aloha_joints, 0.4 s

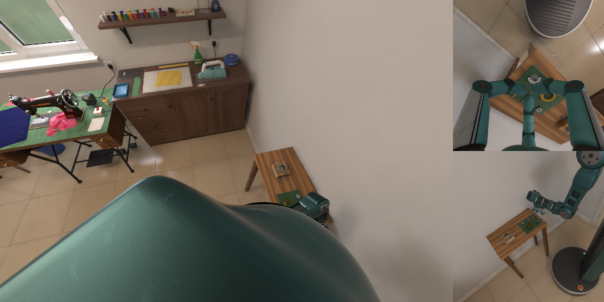R joints 18 7 91 -40 -97 -94, 379 -170 124, 0 0 -100, 34 94 0, 11, tips 0 -13 137, 12 7 136, -12 7 137. Torso joints 834. Base. Camera 81 47 934, 37 36 -85, 69 -72 0
[0.313, 0.119, 1.591, -0.701, -1.702, -1.633, 0.07, 0.000, -0.013, 0.137, 0.012, 0.007, 0.136, -0.012, 0.007, 0.137, 0.834, 0.000, 0.000, 0.000]

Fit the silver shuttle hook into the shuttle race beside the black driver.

[0.315, 0.115, 1.595, -0.699, -1.699, -1.634, 0.07, 0.000, -0.014, 0.137, 0.012, 0.007, 0.137, -0.012, 0.007, 0.137, 0.834, 0.012, 0.001, 0.087]
